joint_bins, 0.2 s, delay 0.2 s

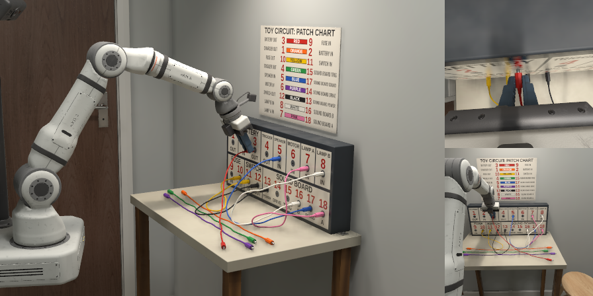R joints -19 26 86 1 39 -3, 698 220 173, 45 17 -87, 35 -94 0, 11. Torso joints 359. Base. Camera 327 -1771 592, 14 97 -20, 99 -14 1

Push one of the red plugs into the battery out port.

128 128 127 128 128 128 0 128 128 128 128
